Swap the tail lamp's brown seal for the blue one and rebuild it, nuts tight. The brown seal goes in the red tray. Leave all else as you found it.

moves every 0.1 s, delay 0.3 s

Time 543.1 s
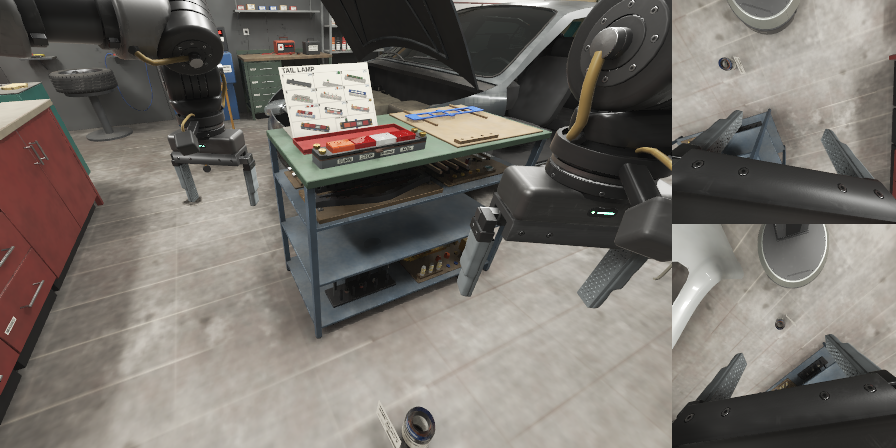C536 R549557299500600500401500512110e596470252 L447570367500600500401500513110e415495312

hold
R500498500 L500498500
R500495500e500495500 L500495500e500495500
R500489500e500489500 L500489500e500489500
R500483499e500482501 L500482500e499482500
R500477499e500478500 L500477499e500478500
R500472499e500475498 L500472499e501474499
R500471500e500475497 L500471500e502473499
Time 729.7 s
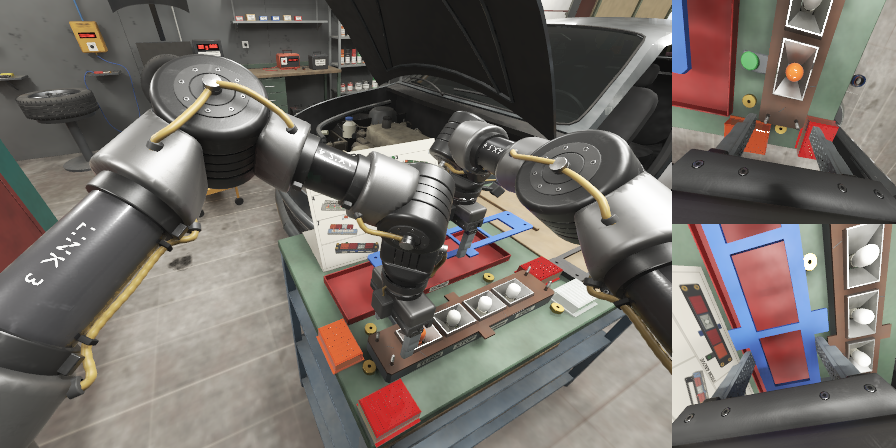C536 R570612384499600500541500409083e568538319 L527617327500600499540500409074e470522324

L511503506
hold
hold
hold
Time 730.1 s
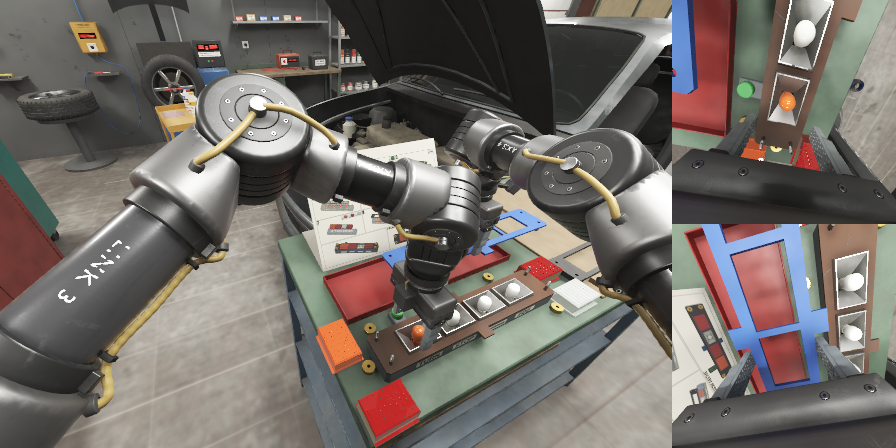C536 R576610384500600500541500409083e571537319 L536619331500600499540500409074e479525321

hold
L500508499501500500521
L499516499
L499524499
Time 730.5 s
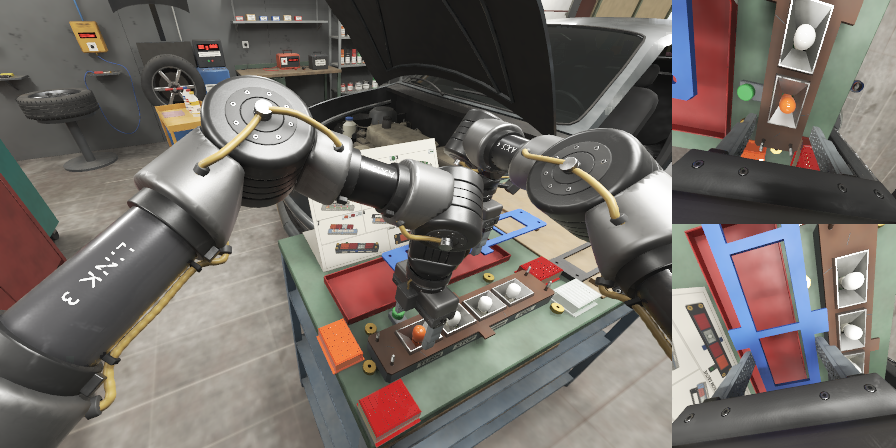C536 R576610384500600500541500409083e571537319 L537619331500600500540500409074e480526321

L499524500
L500522500
L500515500
L500508499
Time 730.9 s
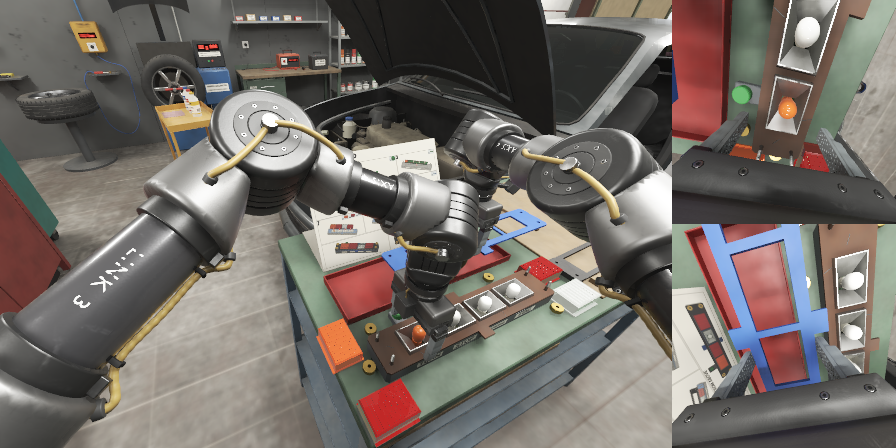C536 R576610384500600500541500409083e571537319 L537625331500600500540500409095e481529321

hold
hold
L500500500
hold
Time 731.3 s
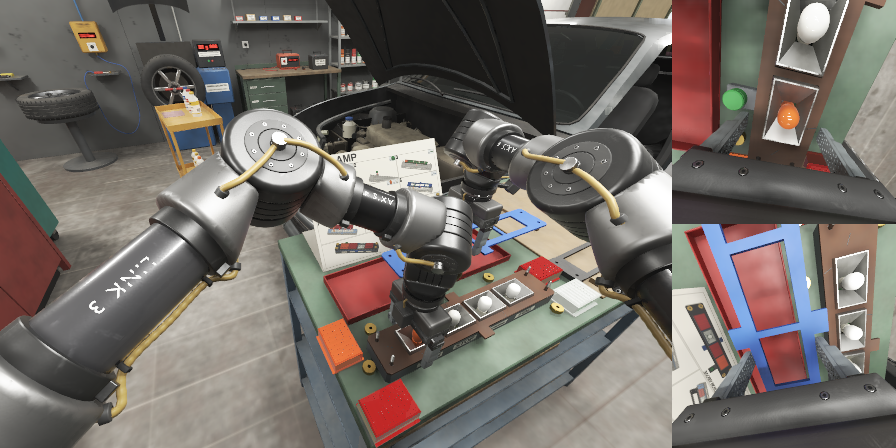C536 R576610384500600500541500409083e571537319 L537631331500600500540500409095e481533322

L500500500500500500460
L500500500500500500460
L500500500500500500460
L499500500500500500460
L499500500500500500490
L499500500500500500490
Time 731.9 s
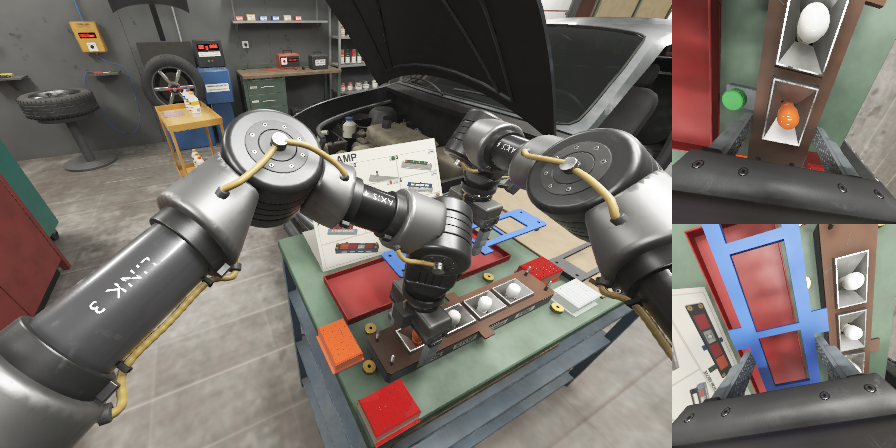C536 R576610384500600500541500409083e571537319 L537631331500600500540500409083e482534322

L500500500500500500490
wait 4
L500492499
L500483499
L500474500
R500499499 L500472500
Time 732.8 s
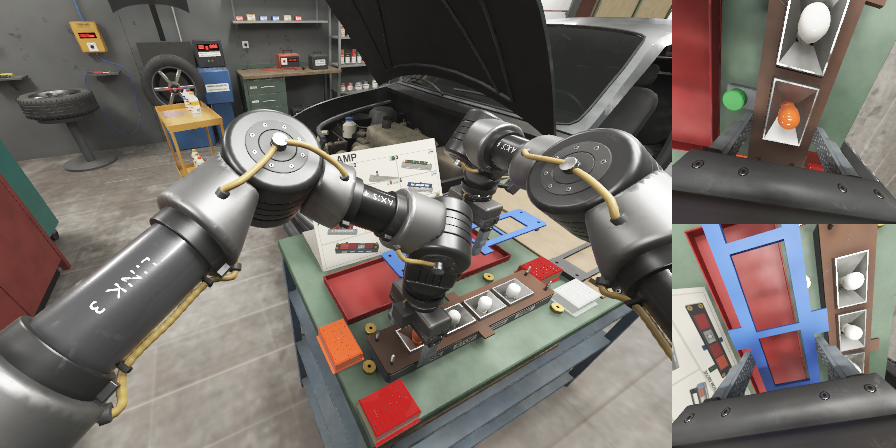C536 R576610384500600500541500409083e571537319 L537631331500600500540500409083e482534322

L500474500
L500479500
L500488500
hold
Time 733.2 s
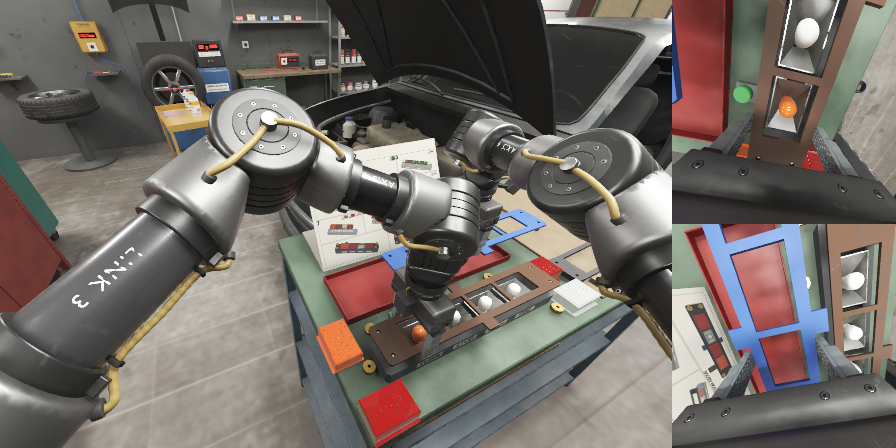C536 R576610384500600500541500409083e571537319 L537621331499600500540500409083e480527321

L500499500
hold
hold
R505500489 L495499510
R510500478 L489499523
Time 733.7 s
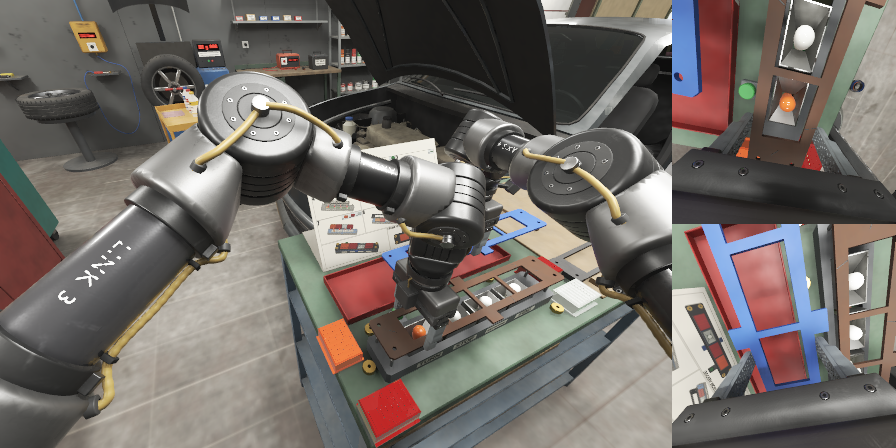C536 R576610384500600500541500409083e571537319 L537618331499600500540500409083e480525320

R517499465 L481499541
R520498457 L477500550500499499500
R521498453e569479470 L473500558
R516499451e559483469 L472500559
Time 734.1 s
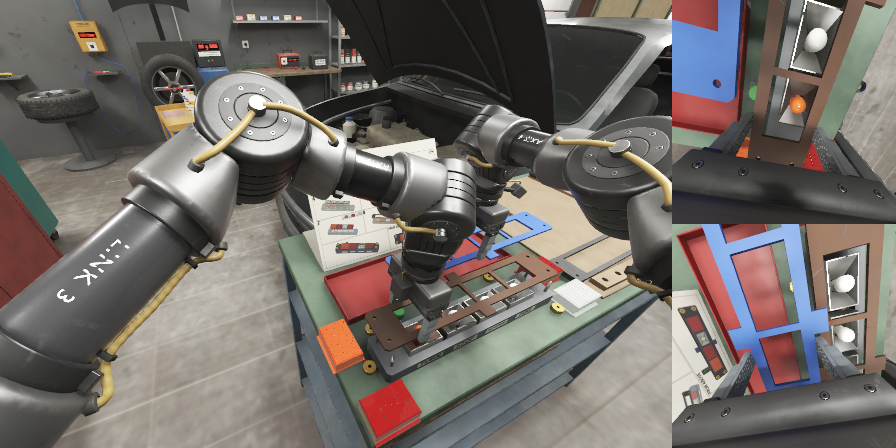C536 R579611379501600500541500409083e579534317 L535618337500600500540500408083e479525321

R502501450e546488473 L473500558
R485502451e533495480 L476502552
R466504458e513496491 L485512537
R454507466e494494501 L494521520
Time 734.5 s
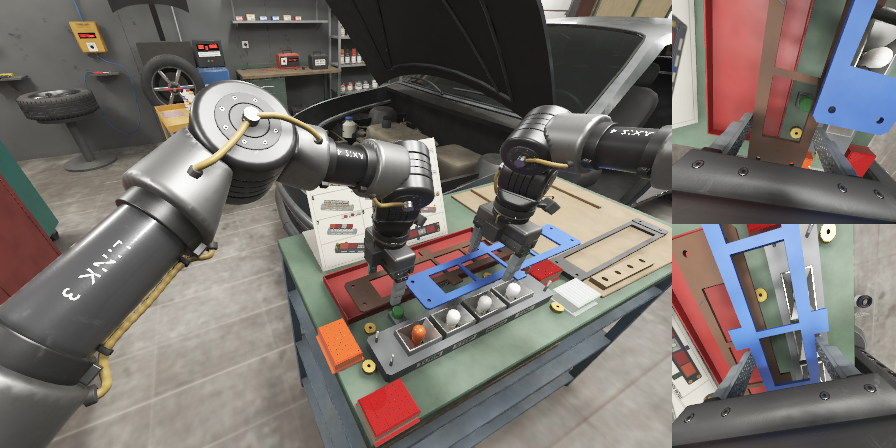C536 R585610362500600501541501409083e604526307 L524618358500600499541499409083e474527324

R454515476e484497508 L500523507e506523503
R463522482e485505510 L500518502e503519504
R480522490e492510509 L500510500e499511502
R492518495 L501504500
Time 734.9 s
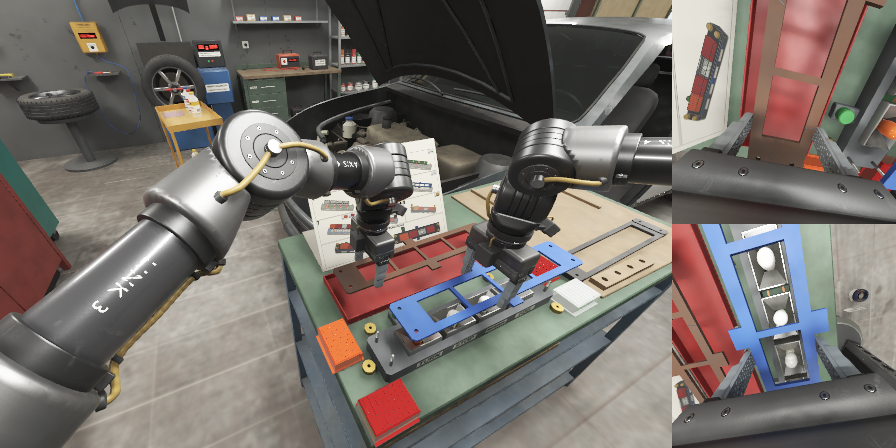C536 R573612348500600501541501409083e611524302 L519623370500600499541500409083e476534325

hold
R500504499
hold
hold
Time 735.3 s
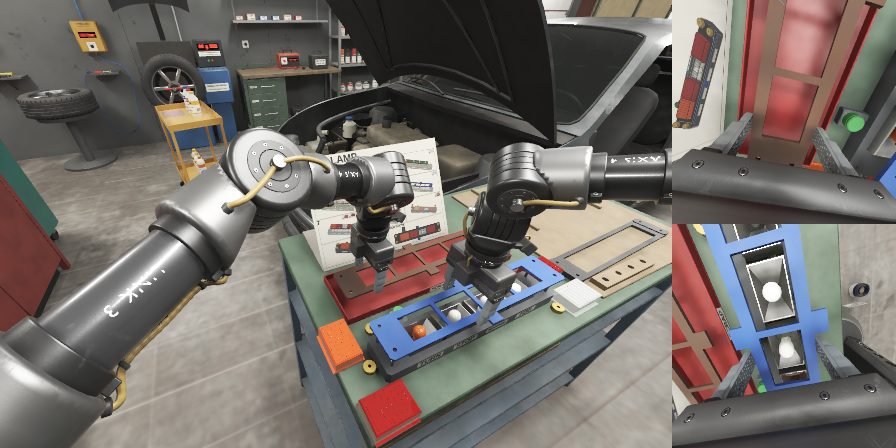C536 R566620344500600500541500409083e607526305 L520627371500600500541500409083e477539326

hold
hold
hold
R500502499 L500507500
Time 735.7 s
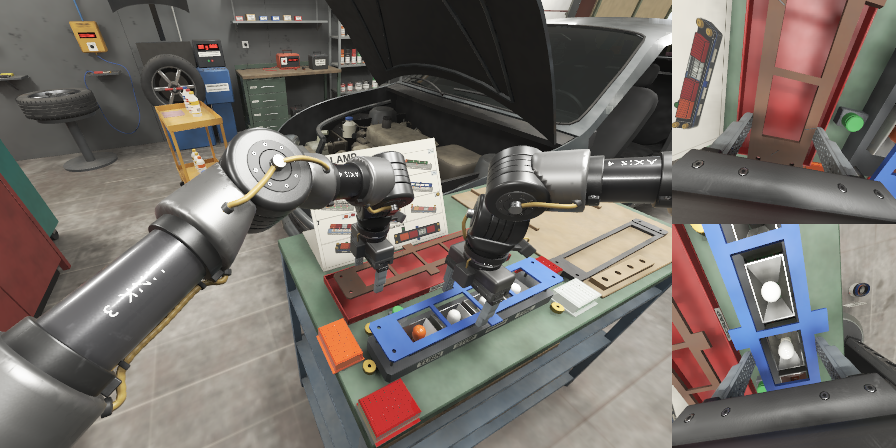C536 R566620344500600500541500409083e608527306 L520627371500600500541500409083e477539326

R499505499 L500515500
R499508499 L500522500
R500507500 L500522501e501519502
R500507500 L500518500e500519502
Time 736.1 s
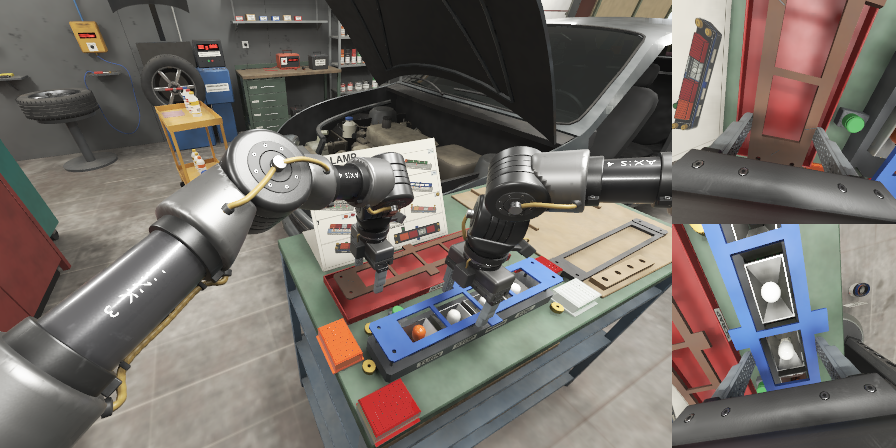C536 R566621344500600500541500409083e607527306 L520628371500600500541500409083e477539326

R500506500 L500513499e499513502
L500507500
hold
L500500500
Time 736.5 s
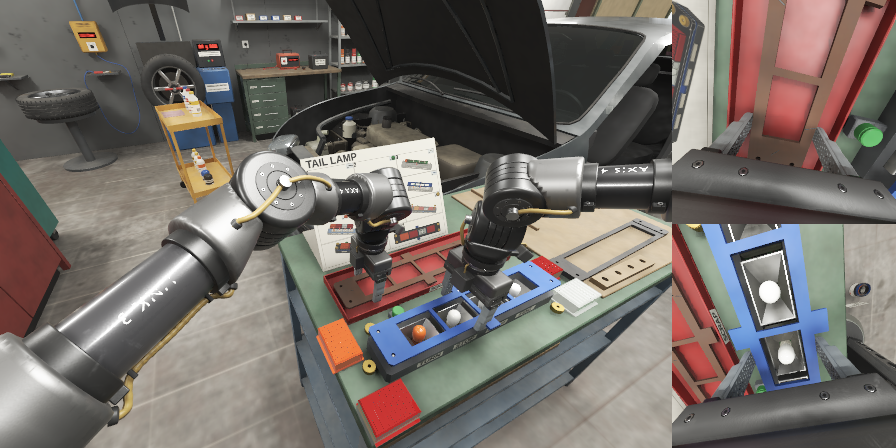C536 R566624344500600500541500409083e607529306 L520636371500600500541500409083e478546327

hold
hold
R500505499 L500500500500500500511
R500511499
R500514499
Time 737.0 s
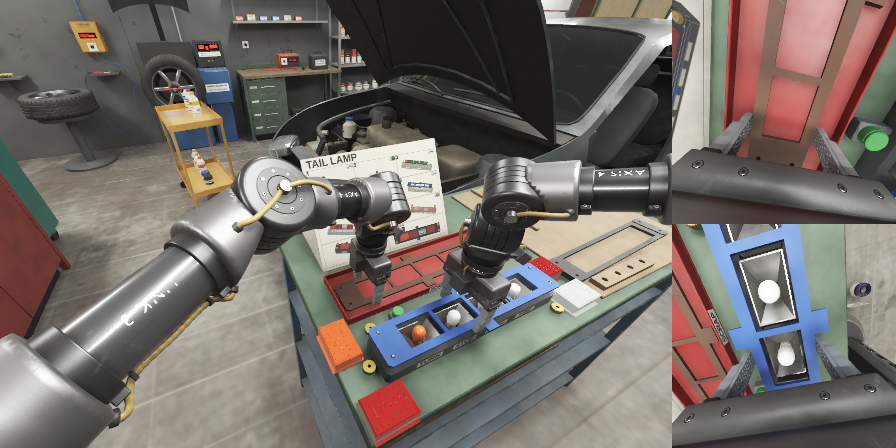C536 R566624344500600500541500409083e607530307 L520637371500600500541500409083e478548327

R500512500
R500510500
R500508500
R499505500
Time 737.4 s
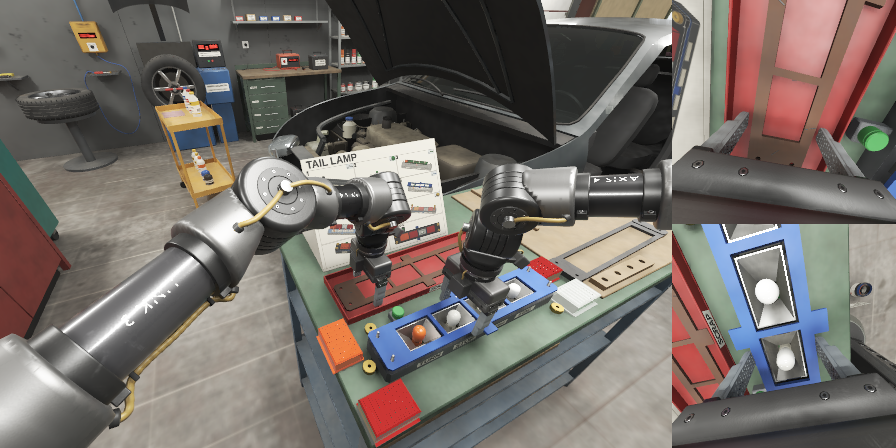C536 R566628344500600500541500409083e607532307 L520637371500600500541500409094e478548327

hold
hold
R500501500
hold
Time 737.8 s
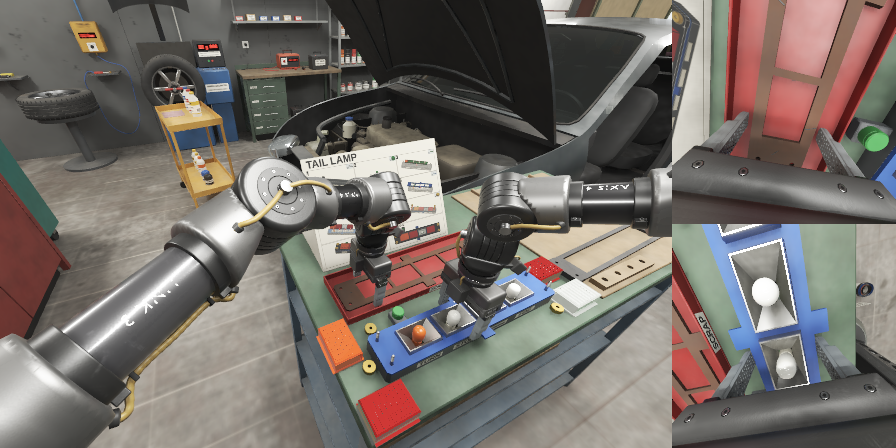C536 R566631344500600500541500409083e607534308 L520637371500600500541500409094e478548327

R500501500500500500511
hold
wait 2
R500500500
hold
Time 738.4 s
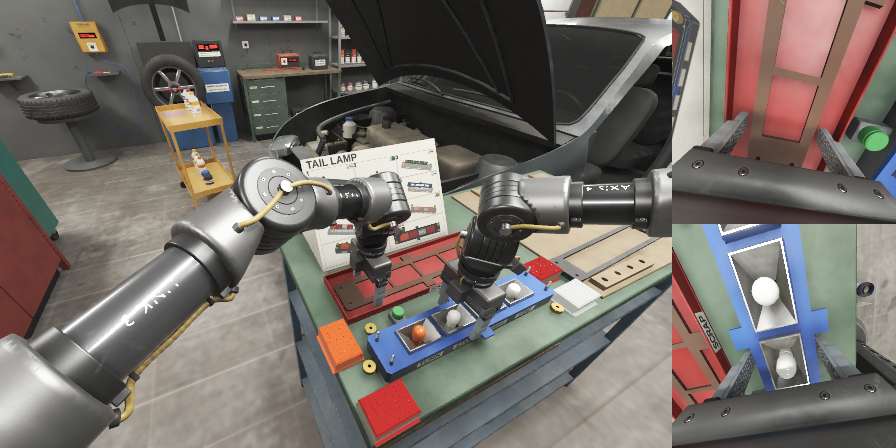C536 R566631344500600500541500409088e607535308 L520637371500600500541500409094e478548327

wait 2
R500494500 L500494500
R500485500 L500485500
R504472501 L499470499500501500500
R512461502 L499455497500502500500
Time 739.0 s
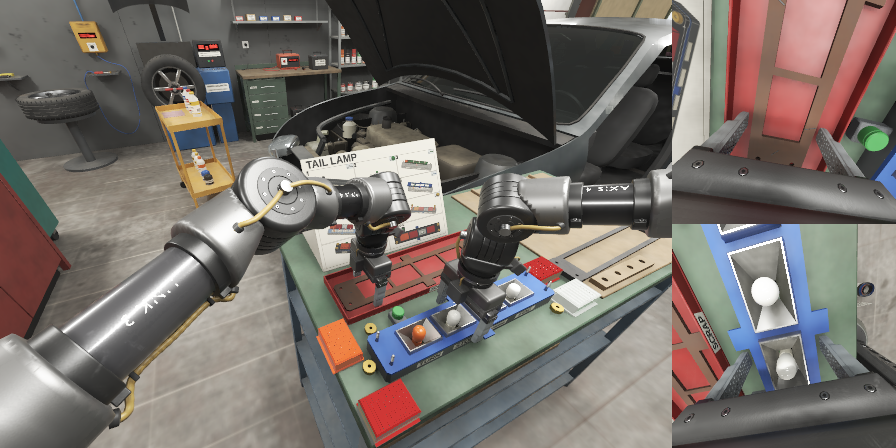C536 R566631344500600500541500409094e607535308 L520637371500600500541500409094e478548327

R528463506e513475484 L494451487500514500500
R548475511e520483482 L487459470500534500500e463456505
R562491514e524496483 L479475455500552500500
R568498516e524501484 L475489447500561500500
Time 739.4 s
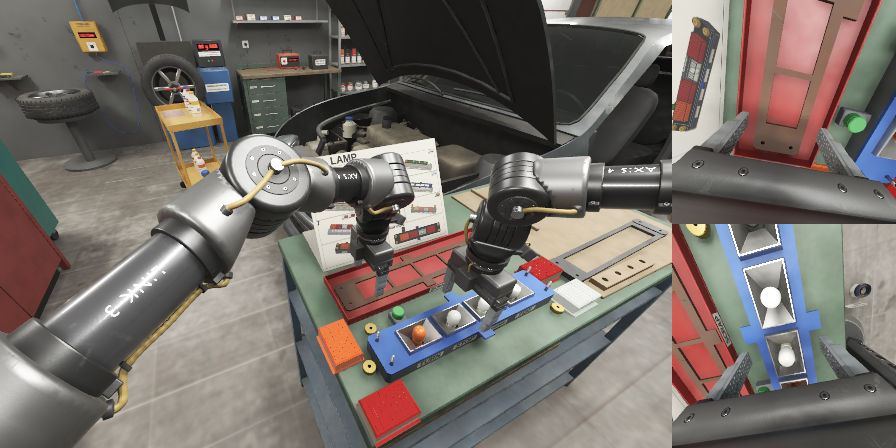C536 R569620345500600500541500409094e609529306 L520625370500600500539500408094e477541326

R569500517 L474497445499564501500
R570500517 L474500442499566501500
R569499516 L476505446499562501500
R569500516 L478513452499555500500
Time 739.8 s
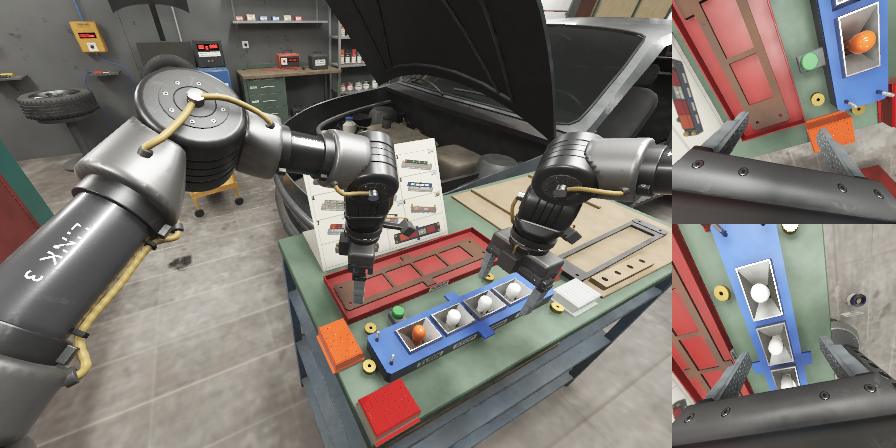C536 R591616350499600500541500409094e617525299 L512616354500600501475501403094e461525328

R569500517 L483519465498540500500
R569501518500499499500 L491520481498522500500
R565505517 L497516493
R557513515e481537524 L500509499
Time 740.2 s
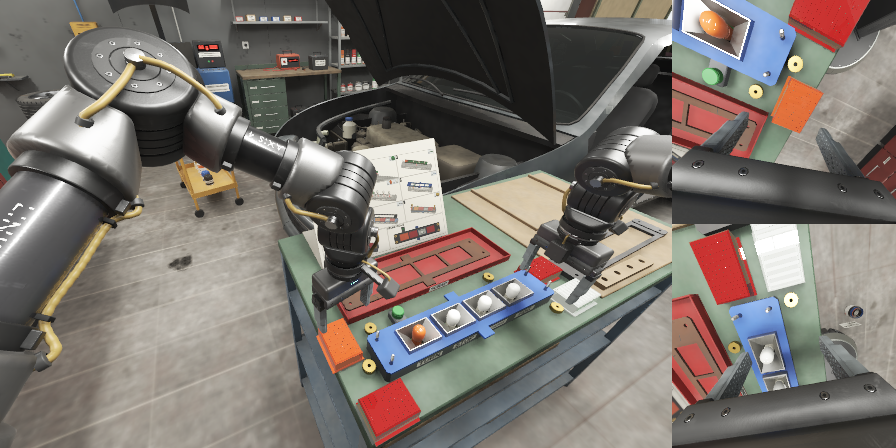C536 R617616356499600500541500409094e622528297 L503619336500600501415501448094e451517328

R541519510e482540522
R521521505
R506515502
R500508501
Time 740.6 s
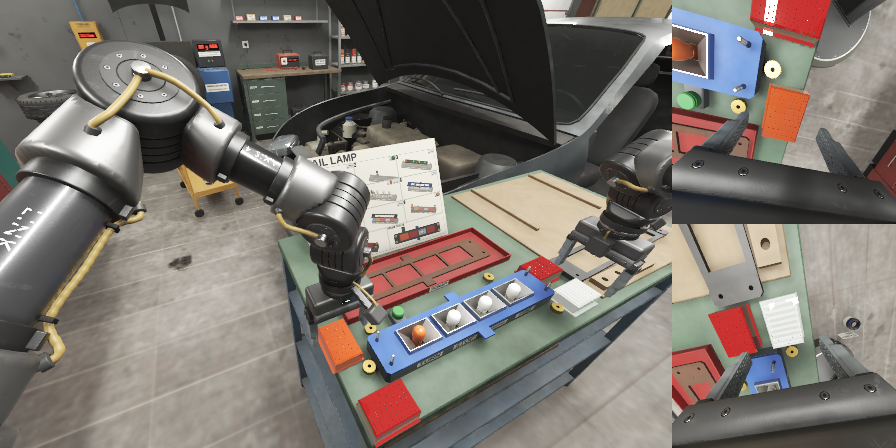C536 R641619362499600500542500409094e617536302 L502624332500600500409500458094e450519329

hold
hold
hold
R499508500500500500480 L499508500500500500480
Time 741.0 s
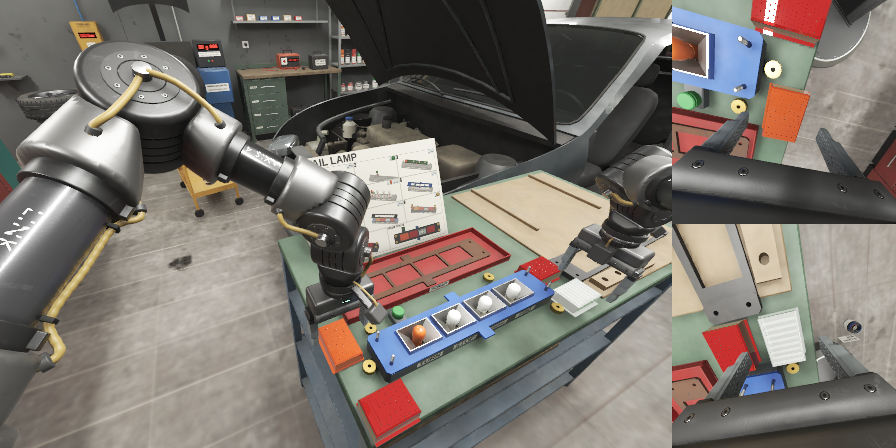C536 R644624362500600500542500409094e614544306 L502624332500600500409500458094e450519329

R499515500 L499516499
R499523500 L499523499
R500525501 L500524500
R500522501 L500521500
R500516500 L499516500
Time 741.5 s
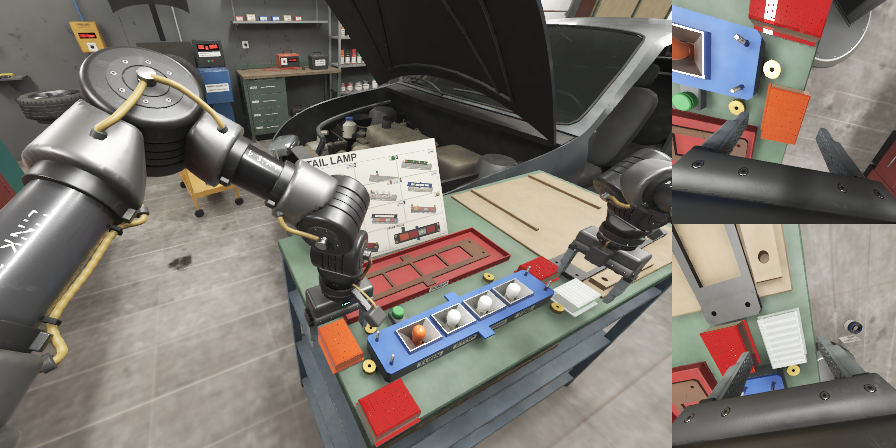C536 R644626363500600500542500409083e615546306 L502626332500600500409500458094e450521330

R500507500 L500508500501500500500
hold
L500500499
hold
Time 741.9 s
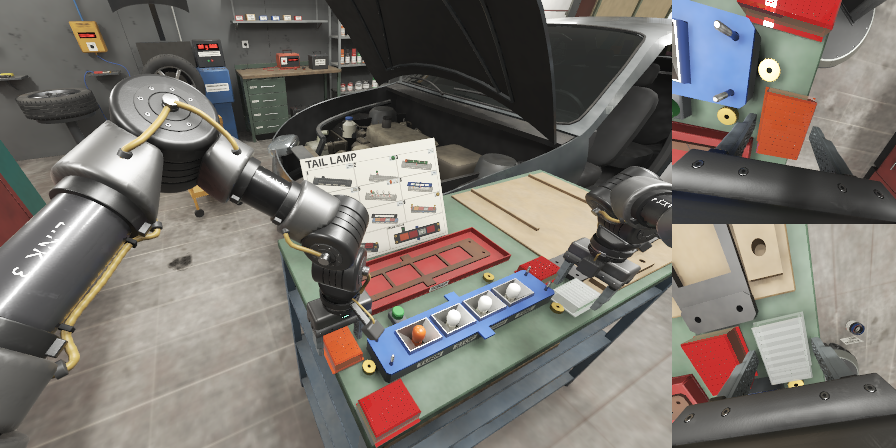C536 R644634363500600500542500409074e614551307 L502634332500600499409500458074e452527331

hold
R499500500500500500460 L500499500500500500460
R499500500500500500460 L499499500500500500460
R500500500500500500460 L500500500500500500460
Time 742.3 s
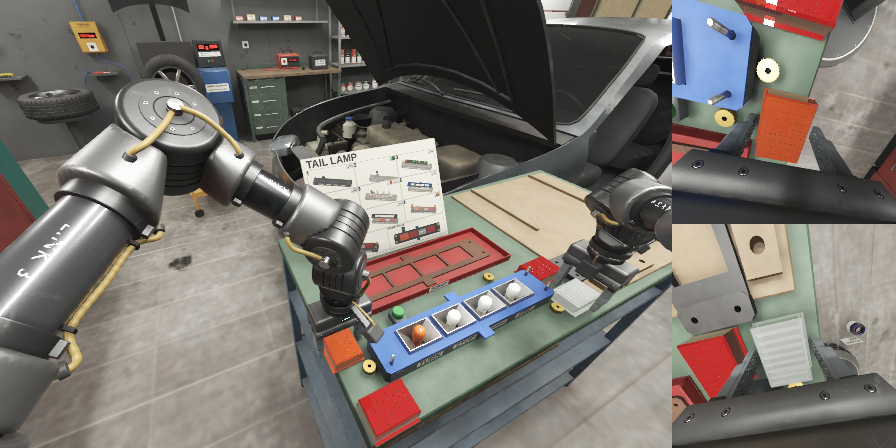C536 R644635363500600500542500409074e614552307 L502635332500600500409500458074e452528332

R500500500500500500460 L500500500500500500460
R500500500500500500490 L500500500500500500490
R500500500500500500490 L500500500500500500490
R500500500500500500490 L500500500500500500490
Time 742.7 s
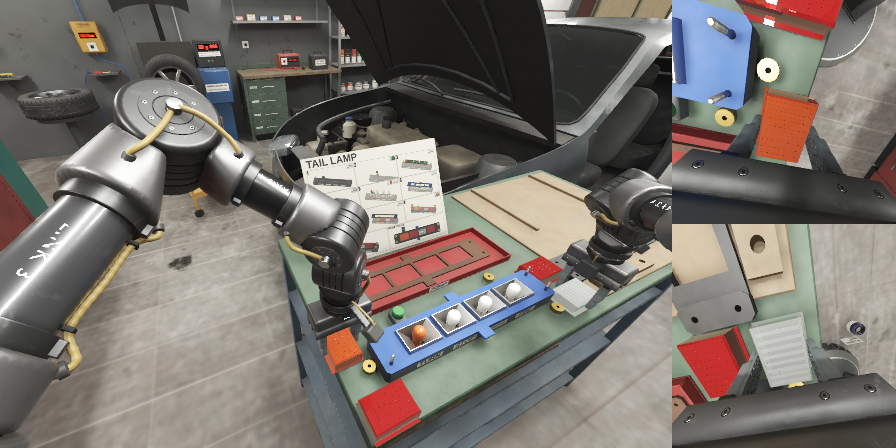C536 R644635363500600500542500409059e614552307 L502635332500600500409500458058e452528331

hold
R500495500 L500495500
R500486500 L500486500
R500472500 L500471500
R499458499 L500457499500499500500
R490451497 L508451499500489500500e498465486
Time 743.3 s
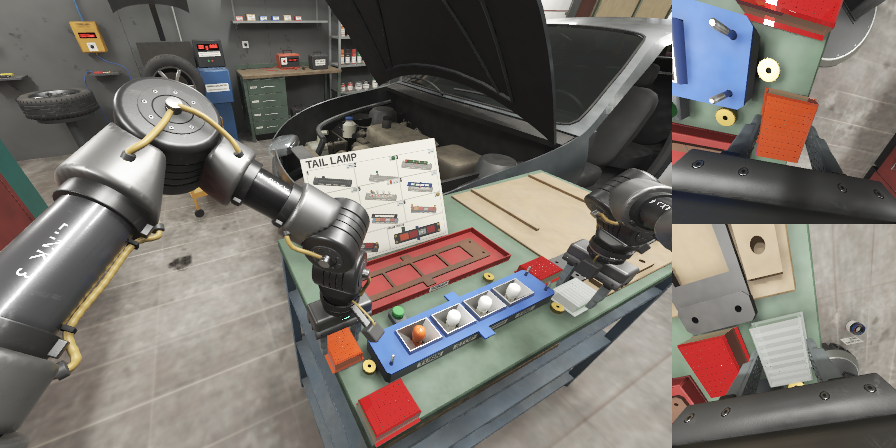C536 R644634363500600500542500409059e614552307 L502634332500600500409500458058e452528331

R474454493 L522456498500471500500
R456468490 L536470498500453500500
R445483488 L545485498500442500500
R439495487 L548497499500439500500
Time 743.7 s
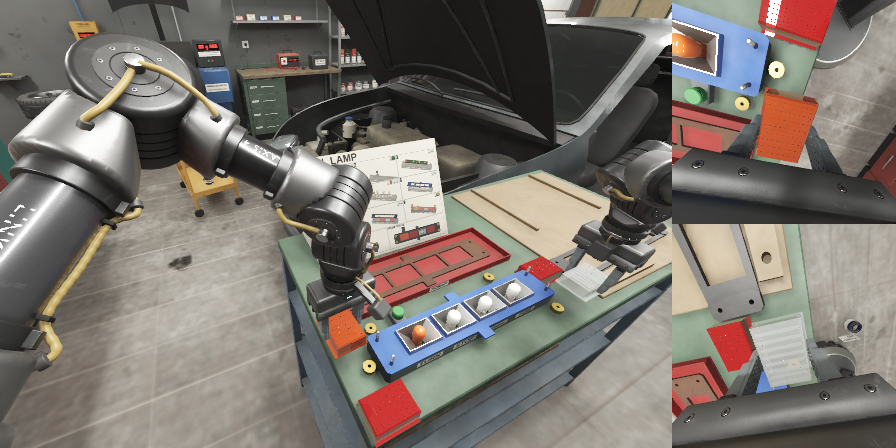C536 R642619363500600500542500409059e615543306 L504619332500600500413500451058e450518328

R435499487500501500500 L549501499500437500500
R434500487e500487495 L546501499500439500500
R434500486e493488501 L543500498501442500500
R433500485e488490505 L534503497501454499500
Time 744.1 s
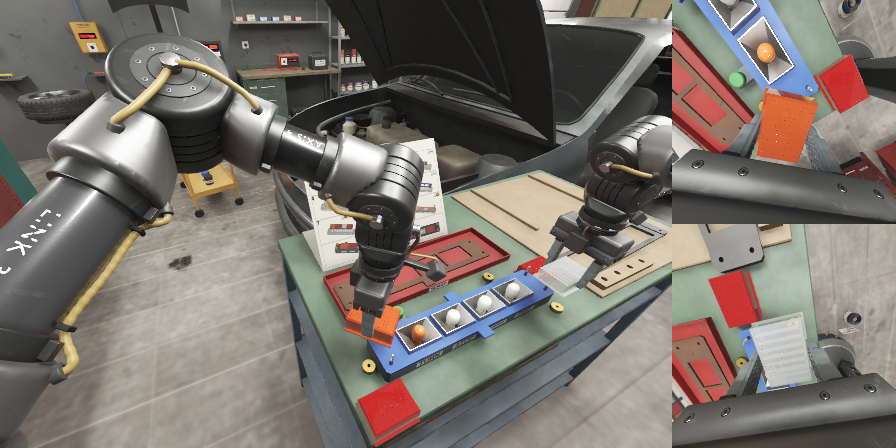C536 R621613358500600500542500409059e621532299 L520613332500600500469500405058e461518325

R433501485e486496509 L520507498501472499500
R437501487e482493510 L508509500
R443501489e478490511 L501506501500497500500
R458503492e482493509
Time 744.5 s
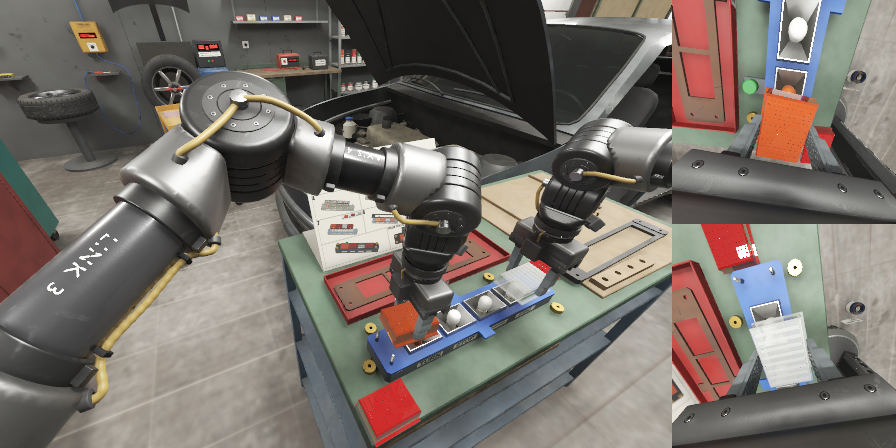C536 R597613353501600501541500409059e620527298 L535614331500600500536500407058e476525323

R476508494e489500507 L499500500
R491510497
hold
hold
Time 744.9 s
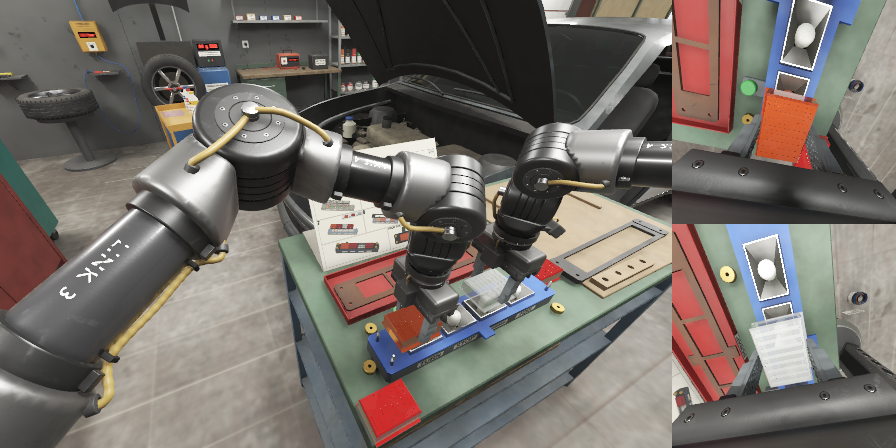C536 R578614349501600500541500409059e612525302 L536616331500600500541500409058e478528322

hold
hold
hold
hold
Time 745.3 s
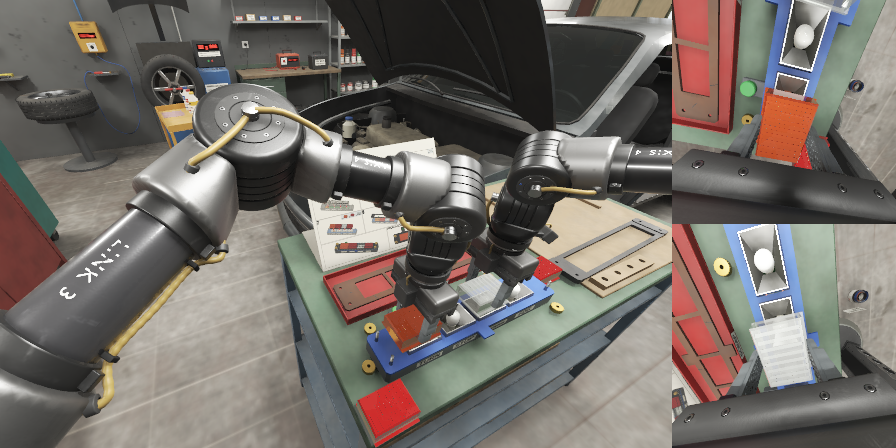C536 R577616349500600500541500409059e611526303 L536616331500600500541500409058e477528322

hold
hold
R506500503 L506500502
R512500505 L512500505
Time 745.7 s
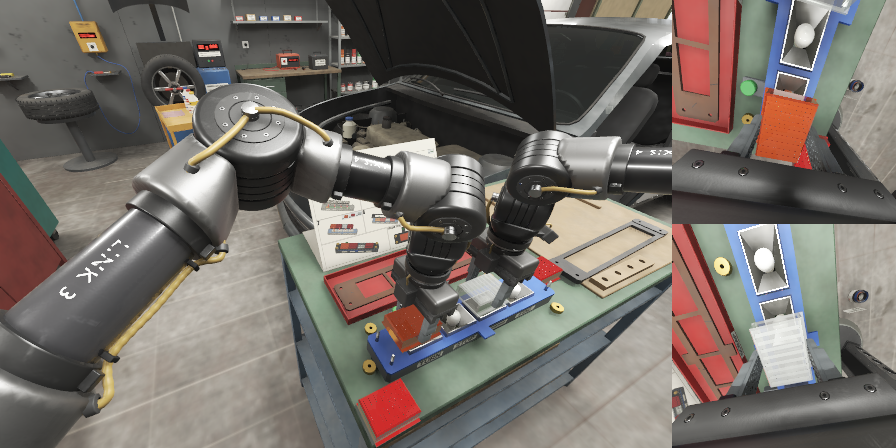C536 R577616349500600500541500409059e612526303 L536616331500600500541500409058e478528323

R516501507 L516501506
R515503506 L516503506
R510511504500501500500 L510511504
R503519501 L503519502
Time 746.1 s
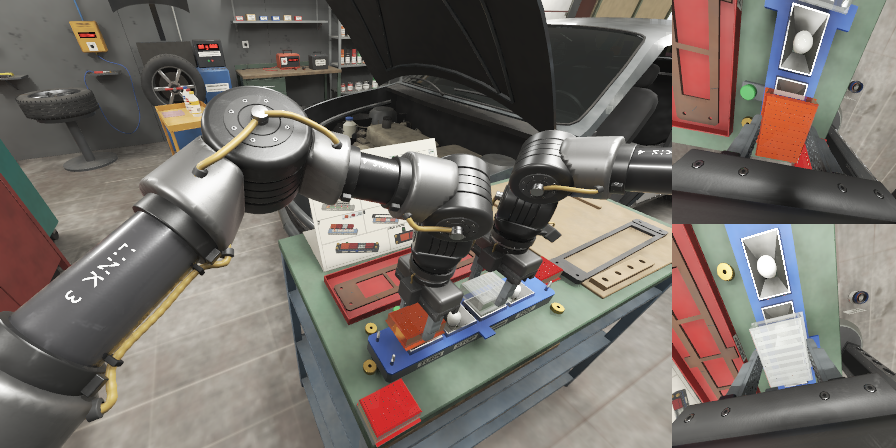C536 R580616351500600500541500409059e613526303 L539616332500600500541500409058e480528322

R499521500 L499521500
R499518500 L499518500
R500513500 L500513500
R501511499 L500511499
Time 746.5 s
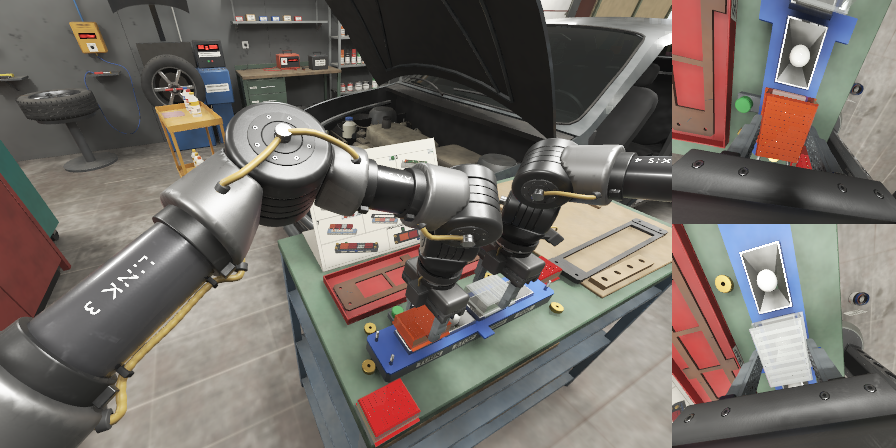C536 R583621352500600500540500408059e613529303 L542621334500600500541500409058e484531320

R500506500
hold
L500501500
hold
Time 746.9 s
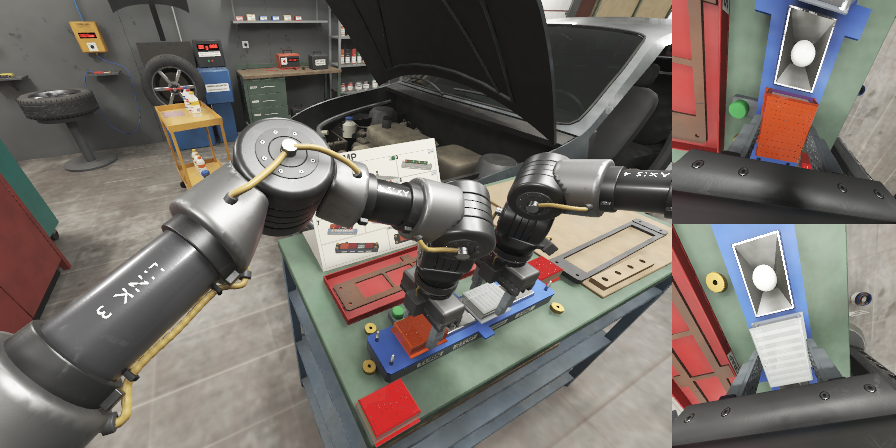C536 R583626352500600500540500408059e613532304 L542626333500600500541500409058e485535321

hold
R500501500500500500516 L500501500500500500516
hold
R500500500
hold
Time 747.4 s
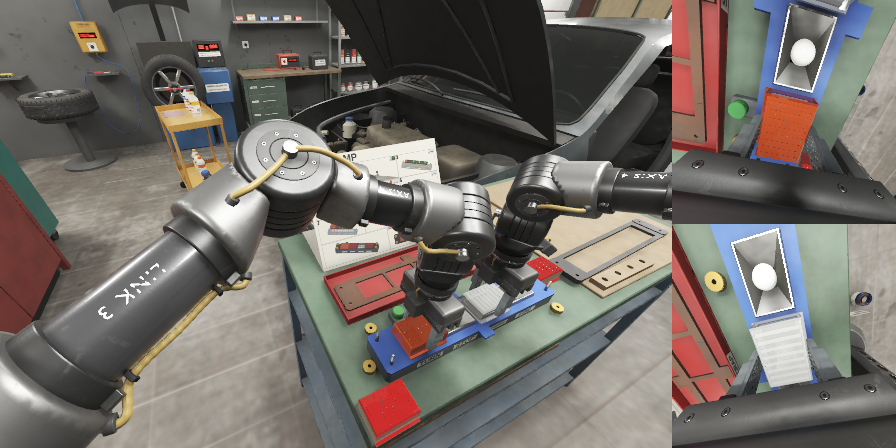C536 R583626352500600500540500408059e613533304 L542626333500600500541500409058e485536321

hold
hold
R500494500 L500494500
R500485500 L500486500
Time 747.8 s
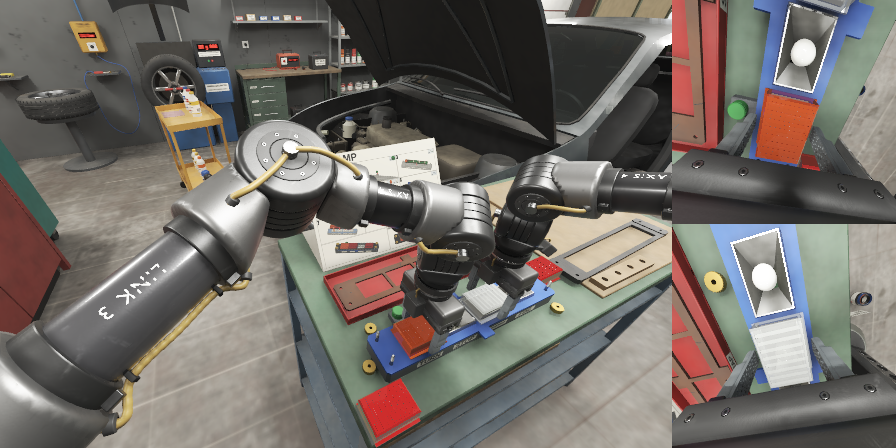C536 R583626352500600500540500408075e613533304 L542627333500600500541500409074e485536321

R507476505501500499500 L496477495501500498500
R521473512502500496500 L490473484503500494500
R537477522504500492500e494484498 L482477471505500489500
R549487530505499488500e489490503 L475487460506500485500
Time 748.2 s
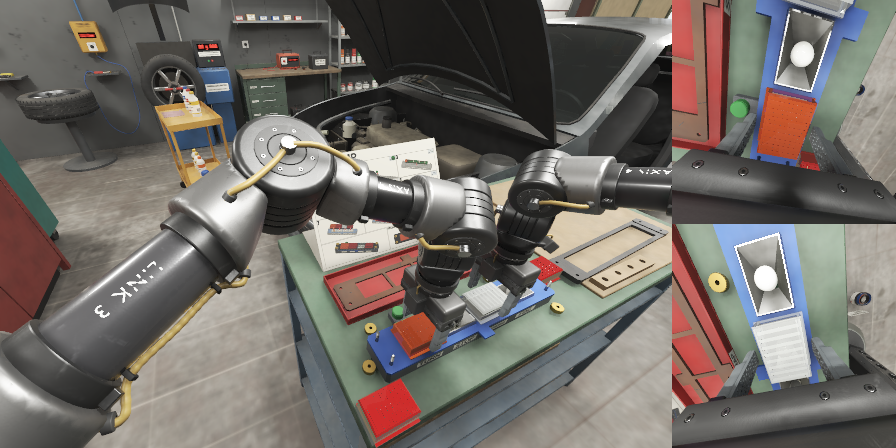C536 R583623352500600500540500408075e613532304 L542624333500600500541500409074e485534320

R557496536506499486500 L470495453507500483500e447495519
R562499539506499486500 L468499449508499481500e456498514
R565499539507500486500e491516511 L470503450508499482500
R566499540507500485500e489523513 L475513456506500485500
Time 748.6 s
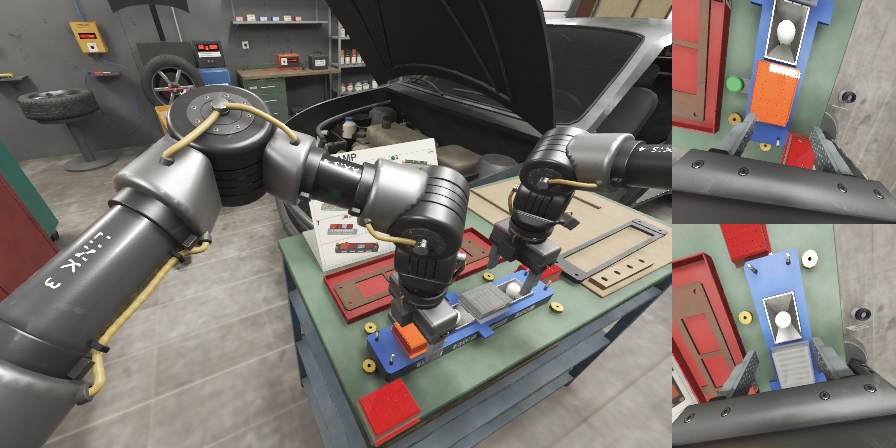C536 R598616361511599505541500409075e612526303 L535616322514599507541501409074e471528326

R562504537507500485500e490530513 L482519468504500489500
R554513533506499487500e489535514 L490521483
R540520525505499490500e491534512 L496516494
R523522514e494526508
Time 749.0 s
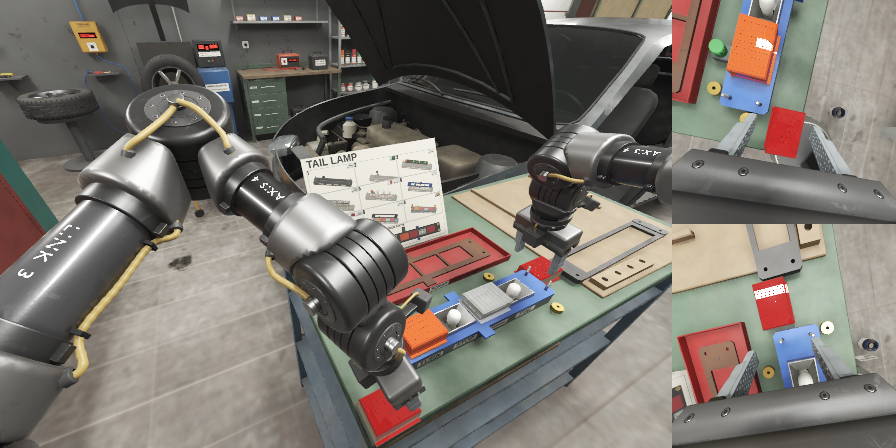C536 R621615375528595513541500409075e608531307 L525618305535592517542501409074e459529331

R509516505e498516504
R501509500
hold
hold
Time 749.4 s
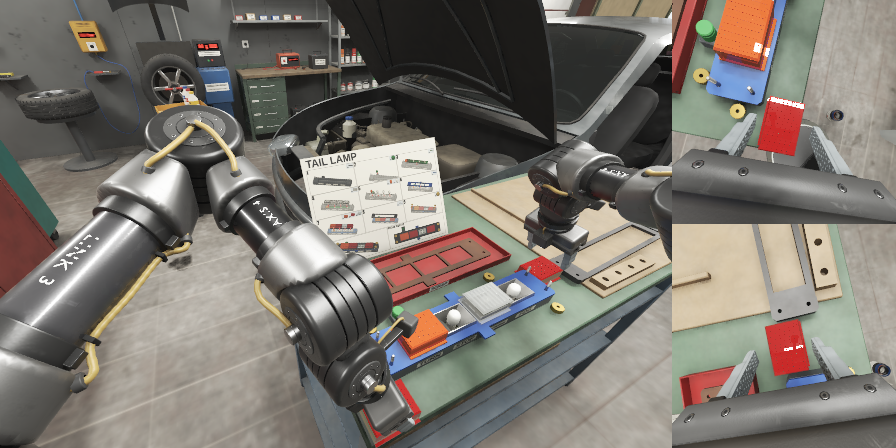C536 R634622383538591517542500409075e603543311 L523624302538591518542500409074e460534331

hold
hold
hold
R500507500 L499508500
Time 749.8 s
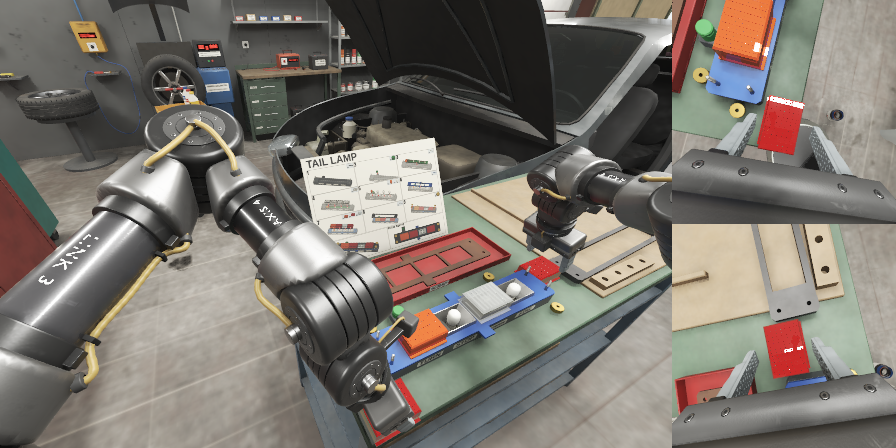C536 R635623383538591518542500409075e604545312 L523623302538591518542500409074e460534332

R499515500 L499516500
R499523500e498519503 L499524500500501500500
R500525501500501500500e497520503 L500524501
R501521500e497518502 L500521500
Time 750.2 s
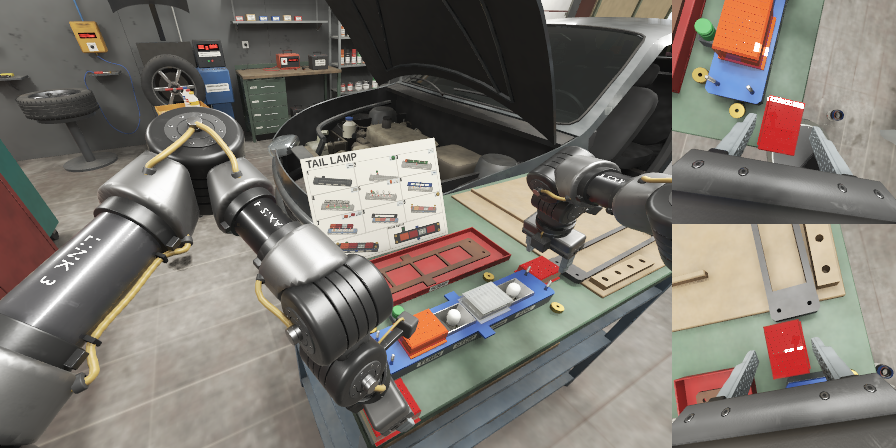C536 R635625383538591518542500409075e604545312 L523625302538591518542500409074e460535332

R500515500 L500515500
R499508499 L499508499
L499503499
hold
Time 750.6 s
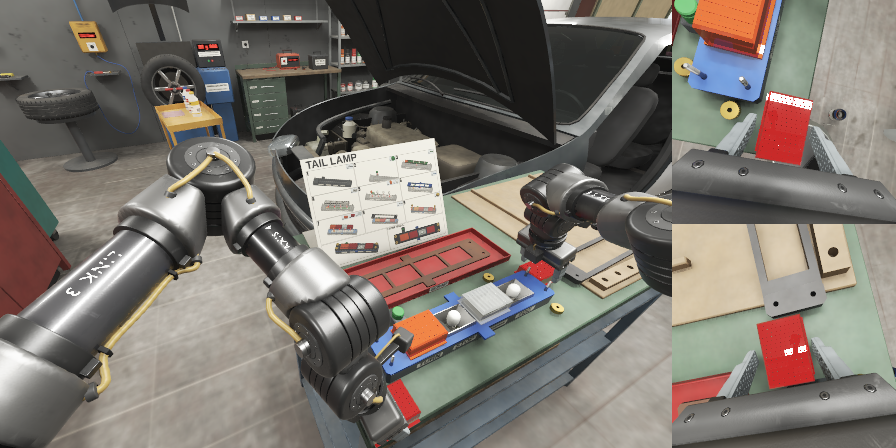C536 R635634383538591517541500409075e603552313 L523634302538591517541500409074e460544333

hold
hold
R500499500500500500460 L500499500500500500460
R500499500500500500460 L500499500500500500460
R500499500500500500460 L500500500500500500460
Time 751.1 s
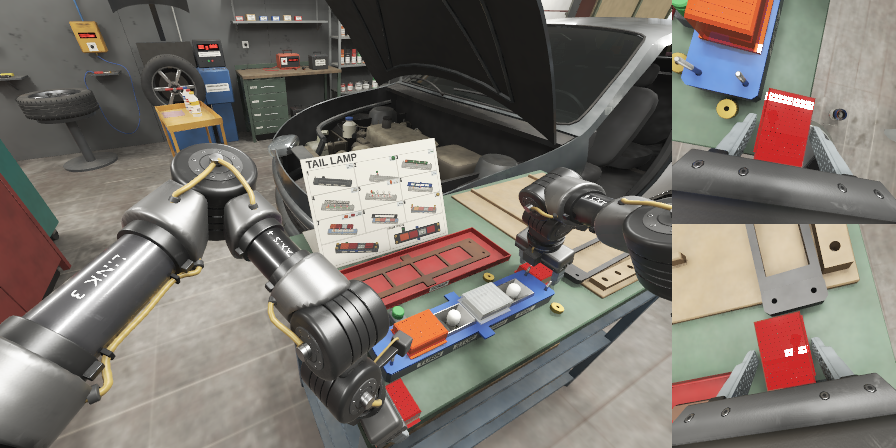C536 R634635383538591518541500409075e603554313 L522635302538591517541500409074e460546333

R500500500500500500460 L500500500500500500460
R500500500500500500460 L500500500500500500490
R500500500500500500490 L500500500500500500490
R500500500500500500490 L500500500500500500490
